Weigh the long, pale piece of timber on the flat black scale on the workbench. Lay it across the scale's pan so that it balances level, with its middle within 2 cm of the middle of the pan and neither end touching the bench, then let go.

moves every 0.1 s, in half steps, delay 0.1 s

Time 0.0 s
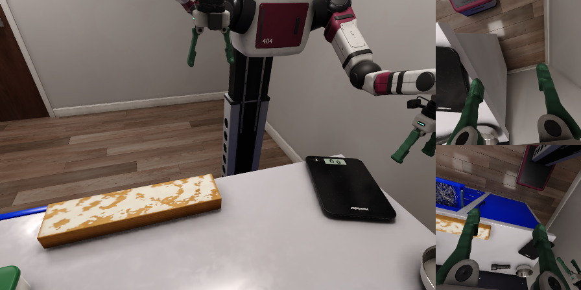C535 R500545421500600500595500530100e446482447 L642595385500600500595500530100e623557440

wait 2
R498500494497504500500
R498498484494512499500
R498498474493518498500
R494496466489526496500
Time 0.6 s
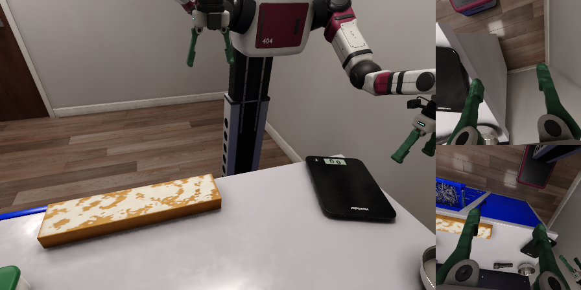C535 R499545420500600498597500526100e446483447 L642595385500600500595500530100e623557440

R491494456486534495500
R490494445484540492500
R486492440483548491500
R483490432481556489500
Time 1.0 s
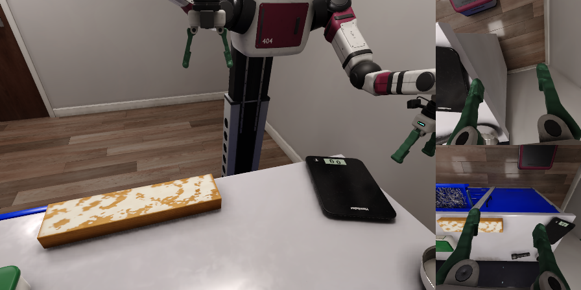C535 R498544410503599488600497501100e444487445 L642595385500600500595500530100e623557440

R480490425479562486500
R476488420478570481500e491538485
R471488416479576479500e491546482
R464490414481580475500e494546479
